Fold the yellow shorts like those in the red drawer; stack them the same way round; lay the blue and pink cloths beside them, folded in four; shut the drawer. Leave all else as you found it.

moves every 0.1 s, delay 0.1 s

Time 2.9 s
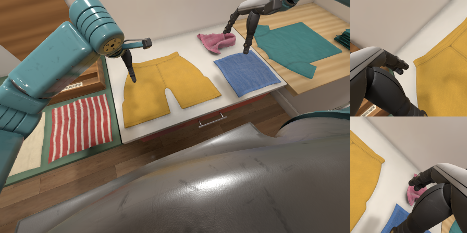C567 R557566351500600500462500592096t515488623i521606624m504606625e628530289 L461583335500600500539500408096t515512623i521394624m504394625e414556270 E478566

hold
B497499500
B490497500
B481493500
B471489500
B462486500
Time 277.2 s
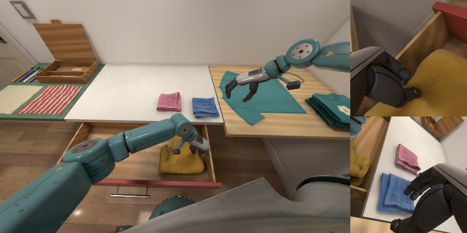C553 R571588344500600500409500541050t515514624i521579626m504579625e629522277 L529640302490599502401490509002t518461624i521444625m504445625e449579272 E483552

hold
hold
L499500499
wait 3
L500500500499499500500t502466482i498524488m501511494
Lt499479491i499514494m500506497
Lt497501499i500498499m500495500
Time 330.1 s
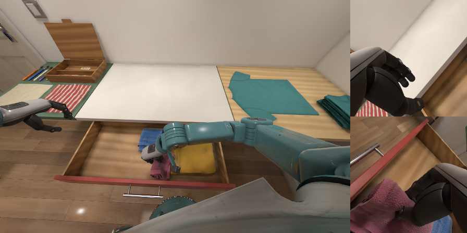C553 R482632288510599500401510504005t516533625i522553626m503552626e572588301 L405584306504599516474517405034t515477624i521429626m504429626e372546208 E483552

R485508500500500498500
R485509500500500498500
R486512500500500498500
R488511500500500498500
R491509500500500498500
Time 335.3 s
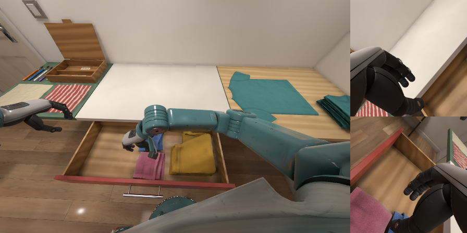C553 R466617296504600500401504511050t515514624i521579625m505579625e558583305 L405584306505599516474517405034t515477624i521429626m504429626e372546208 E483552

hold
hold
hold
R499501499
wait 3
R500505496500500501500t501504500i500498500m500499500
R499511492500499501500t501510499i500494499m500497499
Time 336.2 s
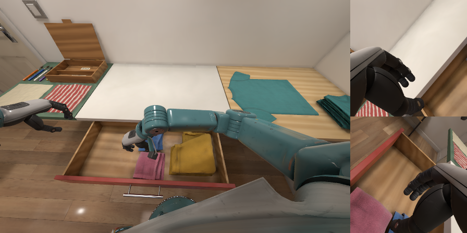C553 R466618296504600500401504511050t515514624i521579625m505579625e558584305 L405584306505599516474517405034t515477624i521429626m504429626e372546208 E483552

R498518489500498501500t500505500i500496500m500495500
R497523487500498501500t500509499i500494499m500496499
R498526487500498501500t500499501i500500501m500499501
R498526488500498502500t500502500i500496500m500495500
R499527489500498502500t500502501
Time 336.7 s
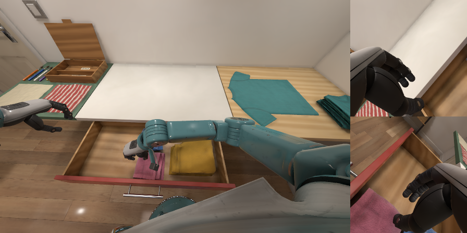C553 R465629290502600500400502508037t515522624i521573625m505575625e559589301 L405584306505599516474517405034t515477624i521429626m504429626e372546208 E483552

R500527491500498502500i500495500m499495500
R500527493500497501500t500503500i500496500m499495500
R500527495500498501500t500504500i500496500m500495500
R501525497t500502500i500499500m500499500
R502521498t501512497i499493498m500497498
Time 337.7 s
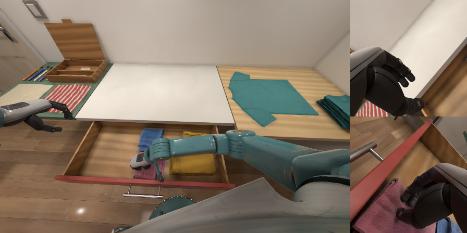C553 R466649286500600500400500504008t516538622i521560623m504562624e562596293 L405584306505599516474517405034t515477624i521429626m504429626e372546208 E483552

R506501500t500503500i500497500m500498500
R506500500t499499501i500499500
R506500500t499498501i500500501m500500501
R506501500t499497501
R505501500t499496502i500501501
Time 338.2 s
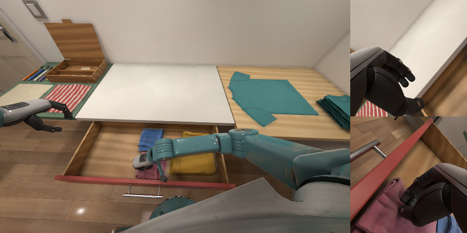C553 R469649285500600500400500504004t516540622i521559624m504560624e564596294 L405584306505599516474517405034t515477624i521429626m504429626e372546208 E483552

R504501500
R503501500t500497501
Rm500499501
Rt500497501
hold
hold
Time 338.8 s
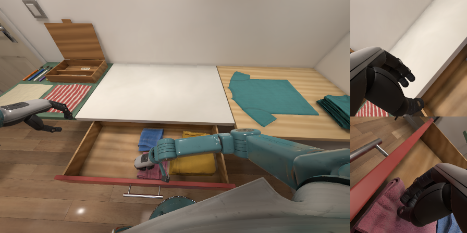C553 R470649285500600500400500504008t516536624i521559625m504559625e566596294 L405584306505599516474517405034t515477624i521429626m504429626e372546208 E483552

hold
R501499500
R502498500501499499500
R503499500t500497501m500501500
R505500500i500501501
R506500500
R507500500t499497500i501501500
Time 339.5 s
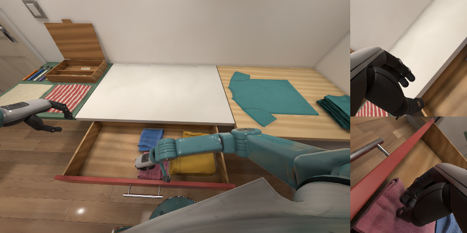C553 R472648285500600501400500503010t516535624i521560625m504560625e567595294 L405584306505599516474517405034t515477624i521429626m504429626e373546208 E483552

R507500500
R507500500
R507499500
R507498500
R505496500
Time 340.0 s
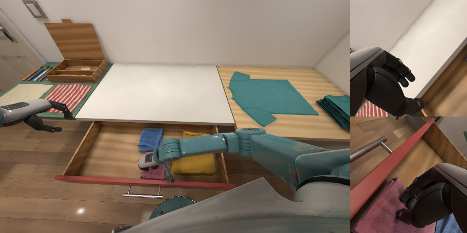C553 R475648285500600501400500503013t515533624i522560625m504561625e571595294 L405584306505599516474517405034t515477624i521429626m504429626e373546208 E483552

R504492500t500498500i499503500m500502500
R503487502i499502500
R503483503t500498500i500503500m500503500
R505477505t500495500i500505500m500505500
R507472506500501500500t500498500i500502500m500503500
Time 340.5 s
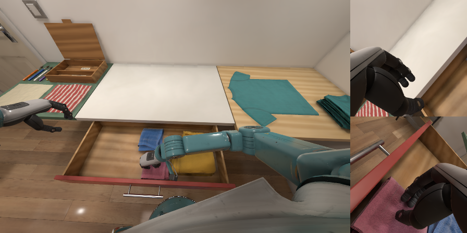C553 R477643286500600501400500503017t515531624i521563625m504563625e573593296 L405584306505599516474517405034t515477624i521429626m504429626e372546208 E483552

R510470507t501495500i500505500m500505500
R513471508500502500500t501498500i500502500m500502500
R516472509500502500500t500495500i500505500m500504500
R520474508499502500500t500498500i500502500m500502500
R523475509500502500500t500496500i500504500m500504500
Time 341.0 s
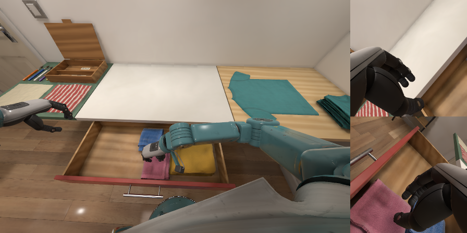C553 R483628290500600501400500506028t515525624i521569625m504568625e578587300 L405584306505599516474517405034t515477624i521429626m504429626e373546208 E483552

R524476509500503500500i500502500m500502500
R524480509t500496500i500503500m500504500
R522484508m500502500
R517488506500501499500i500502500m500502500
R513492504e512489501
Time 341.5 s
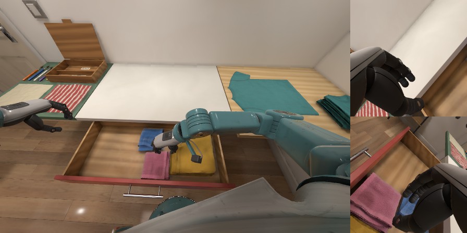C553 R495617294500600501400500509038t515521624i521573625m504573625e590579302 L405584306505599516474517405034t515477624i521429626m504429626e372546208 E483552

R507496502500501500500t500499500e508493501
hold
hold
hold
R505497502500501500500m500501500 L501503499503499500500i500501499
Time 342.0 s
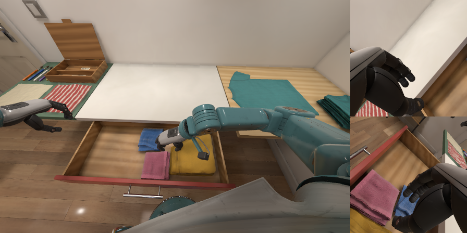C553 R499614295500600501401500510040t515519624i521574625m504574625e594576302 L405584306505599516474517405034t515477624i521429626m504429626e373546208 E483552

R511493505500502500500t500499500i500501500m500502500 L502508499505499499500t501498500i500502499m500502499
R518489509500504500500 L504512497508498498500t501496499i500504499
R522486511499505500500t500498500i500502500 L505515495511498497500t500498500i500501500m500503500
R525485512499505500500 L506517492513498497500t500496500i500501500m500501500
R525485512500505500500t500498500i500502500m500502500 L507517491512497497500t501488498i499506499m500504499
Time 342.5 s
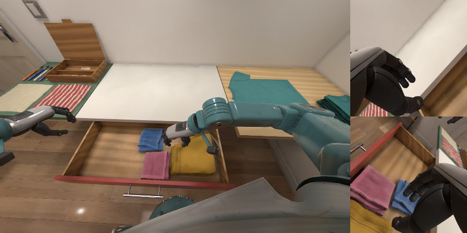C553 R507609299500600500401500516043t515518624i521576625m504576626e601572301 L407589305507595530477530408028t515475624i521432625m504431625e373545202 E483552

R523486511500505500500 L507515491511498497500t500498500i500503500m500503500
R521488510500504499500 L506514491510498498500t501492498i500505499m500504499
R520490509500504499500t501498500i500501500 L506513491509498498500t499503501i500500501m500502501
R519491507500504500500 L507511491509498498500t500498500i500501500m500501500
R518491507500503500500 L506510491508499498500t499504502i500498501m500500501
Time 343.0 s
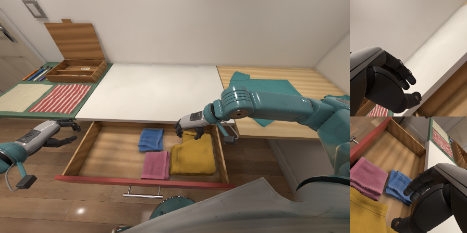C553 R518603305500600500403500524046t515516624i521577625m504578626e612563296 L410597301509588547482548414017t516468623i521436625m504435625e374544195 E483552

R518492507500503500500t500499500i500501500m500501500 L506511490508499498500t500501500i500500501
R519491508500504500500 L506512489509498498500t500494498i500504499m500503499
R522490508499504500500t500499500i500502500m500501500 L508512488511498498500t500498500i500503500m500504500
R524489509499505500500i500501500 L510512487511498498500t500498500m500501500
R527490510500506500500 L511514485511498498500t501492498i500505498m500502499
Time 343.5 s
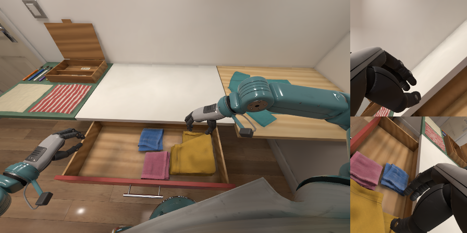C553 R528598309500600500405500531049t515515624i521579625m504579626e622554290 L414603296510579561487562423013t515466623i521438625m504438625e374545193 E483552

R528490510500506500500 L512514481510497498500t500500501i500503500m500502500
R528489509500506500500 L514513476508497499500t500496499i500504499m500503499
R528489509500506500500 L514513472507497499500t499505502i500497502m500500501
R529490509500506499500 L514513469507496499500t499499501i500502501m500504501e504512491
R529491509500506499500 L515514467507496499500
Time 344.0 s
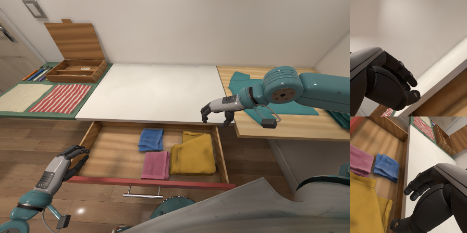C553 R543592313500600500409500541049t515515624i521579625m504579626e631541277 L421609284508568573492574433009t515464624i521440625m504440625e375551191 E483552

R529490509500506500500 L515514466507497500500t501494498i500505498m500502499
R529491509500506500500 L515514467506497500500t502482493i499512495m500506497
R530491509500507500500 L514515469505497499500t500497500i500504500m500505500
R530492508500507500500 L513517471503498500500t499502502i500500502m500503501
R529492507500506500500e503487478 L513518473501499500500t500502502i501502501m500503501
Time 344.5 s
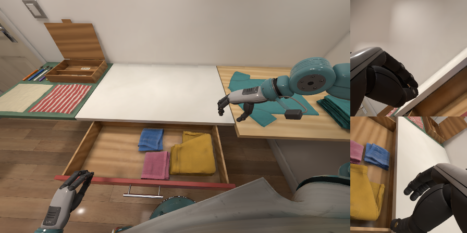C553 R558587318500600500414500551049t515515624i521579625m504579626e635529265 L429616268504559581497581441000t515458623i521446625m504447625e379559186 E483552

R527493506500505500500 L512517476500499500500t500498501i500504500
R523494506500505500500 L510515480t502487495i499510496m501505498
R518496504500504499500 L507511485t504472487i498519491m501510495
R513498503 L505508490t505466481i498523487m501512493
R507499502500501500500 L503505494t504475488i498518492m500508496
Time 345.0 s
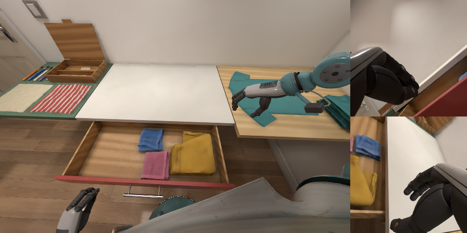C553 R570584321500600500419500558049t515515624i521579625m504579626e636524255 L434624257503559581498581441000t514455623i521449625m505451624e383566182 E483552

Lt503485493i499512495m500504498
Lt502493497i499506498m500501500
Lt501502500i499501500m500499501
Li500501500m500499501
L500503500500499500500t500500499i500501499
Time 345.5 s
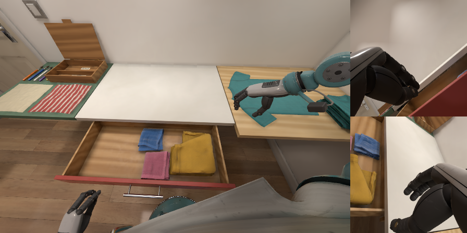C553 R571584322500600500419500559049t515515624i521579625m504579626e636523254 L434625256503559581498581441000t514457623i522448626m503451625e383567182 E483552

L501509500i500501499
L503516499
L505522499
L506526499
L505527500i500502500
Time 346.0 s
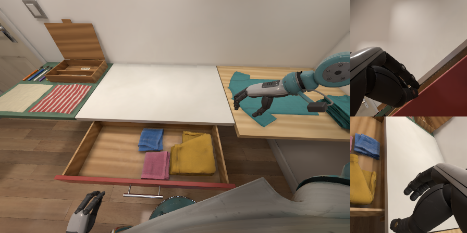C553 R571584322500600500419500559049t515515624i521579625m504579626e636523254 L436632256503559581498581441000t514458623i522448625m503450625e386572181 E483552

L504526500500500500500m501501500
L503525501
L502523504i499502499m501501499
L502519509
L501515511
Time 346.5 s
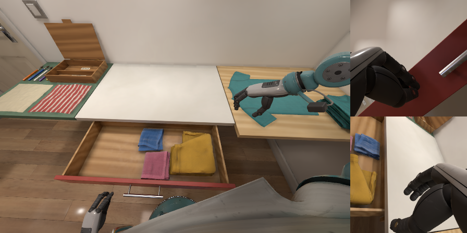C553 R571584322500600500419500559049t515515624i521579625m504579626e636523254 L437645257503558581498581442000t514458623i522449626m504451625e393582182 E483552

L501511510t500497500
L501507509
L500503509
L500500509
L500500509
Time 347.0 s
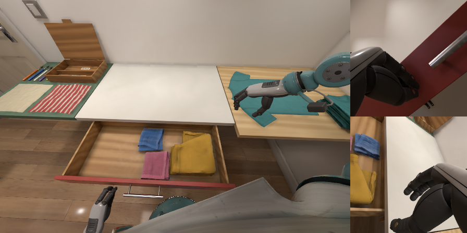C553 R571584322500600500419500559049t515515624i521579625m504579626e636523254 L438649262503559581498581441000t514458624i522449626m504450625e395587184 E483552

L501500509
L501500510
L501500514
L501500520
L501501525m500498501
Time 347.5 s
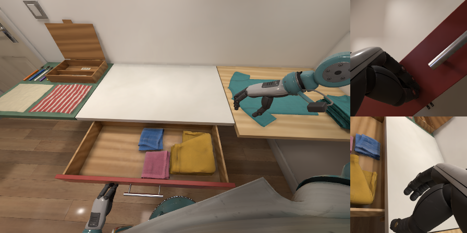C553 R571584322500600500419500559049t515515624i521579625m504579626e636523255 L438649267503559581498581441000t514459624i521452624m505453624e395588186 E483552

L501501527t500497498
L501501529i501498501m499497501
L501501530
L501501531
L500501531
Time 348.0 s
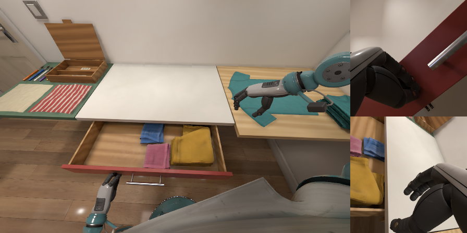C553 R571584322500600500419500559049t515515624i521579625m504579626e636523255 L438649277503559581498581441000t514460623i522453624m504454623e397591190 E483552

L500501532
L500500532
L500500531t500497499
L500500531i501496501
L500500531
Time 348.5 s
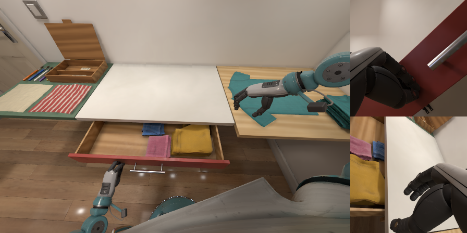C553 R571584322500600500419500559049t515515624i521579625m504579626e636523255 L439649290503559581498581441000t514461623i522453624m504454623e399594196 E483552

L500501532
L500500532
L500500531
L500500531
L500500531
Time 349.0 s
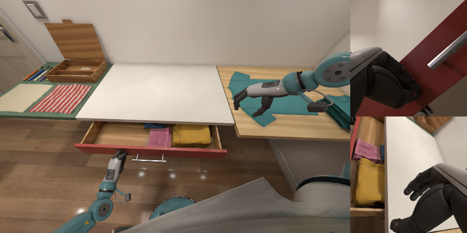C553 R571584322500600500419500559049t515515624i521579625m504579626e636523255 L439649302502559581498581441000t514461623i522452624m504454623e401598203 E483552

L500500531m499495503
L500500531t500498499
L500500530i501496502
L500500528m499495502
L500500527
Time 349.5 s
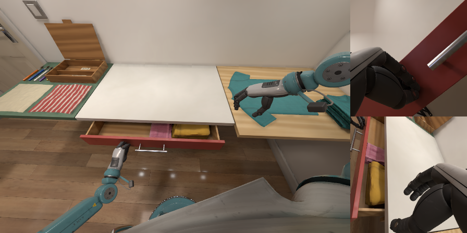C553 R571584322500600500419500559049t515515624i521579625m504579626e636523255 L440649315502559581498581442000t514461623i522453624m504454623e405600211 E483552

L500500526
L500500525
L500500523
L499500521
L499500519i501494502
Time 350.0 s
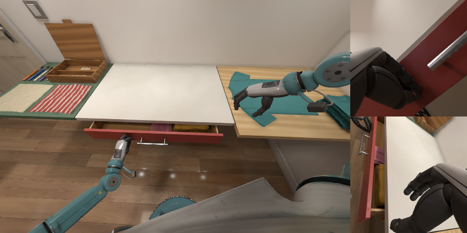C553 R571584322500600500419500559049t515515624i521579625m504579626e636523255 L440649324503559581498581441000t514461623i522453624m504455623e408602218 E483552

L499500517
L499500515
L499500513
hold
hold
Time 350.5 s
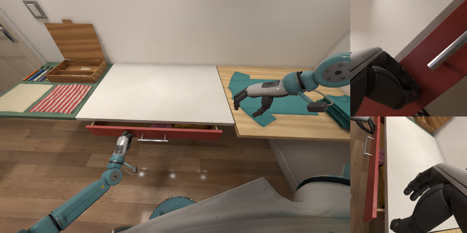C553 R571584322500600500419500559049t515515624i521579625m504579626e636523255 L440649329503559581498581441000t514461623i522453624m504454623e409602222 E483552

Lt500498499
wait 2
L499500508
L499500511
L499500512
L499500512
L499500512
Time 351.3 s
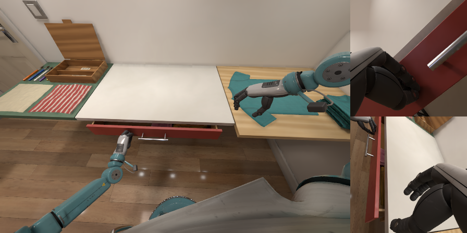C553 R571584322500600500419500559049t515515624i521579625m504579626e636523255 L441649330503559581498581441000t514462623i522453624m504455623e410602223 E483552

L499500513
L499500513
L499500512
L499500512
L499500512
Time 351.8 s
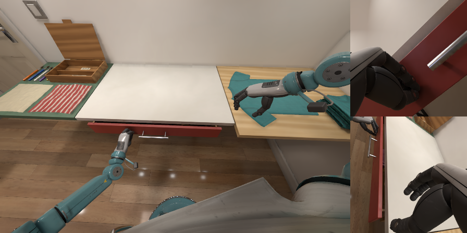C553 R571584322500600500419500559049t515515624i521579625m504579626e636523255 L441649333503559581498581441000t514462623i522453624m504455623e411602226 E483552

L499500513i502494502
L499500512
L499500511
L500500511
L500500510i501494502m499494503
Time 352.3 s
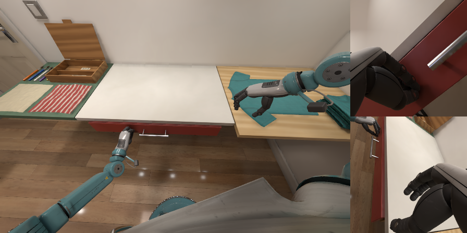C553 R571584322500600500419500559049t515515624i521579625m504579626e636523255 L441649336502559581498581441000t514461623i522453624m504455623e412602229 E483552

L500500510
L499500510
L499500510
L499500510
L499500510
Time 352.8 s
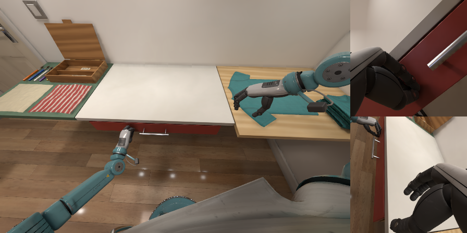C553 R571584322500600500419500559049t515515624i521579625m504579626e636523255 L441649338503559581498581441000t514461623i522452624m504454623e413602230 E483552

L499500510
L499500510
L499500509
L499500509
L499500510
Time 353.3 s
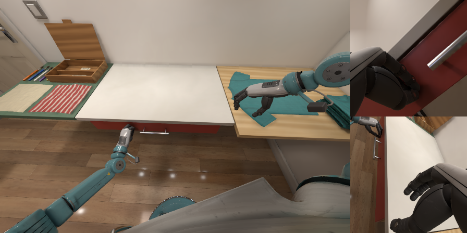C553 R571584322500600500419500559049t515515624i521579625m504579626e636523255 L441649340503559581498581441000t514461623i522452624m504454623e414602232 E483552

L499500510
L499500511
L499500512
L500501501t500498499
L499501501
hold
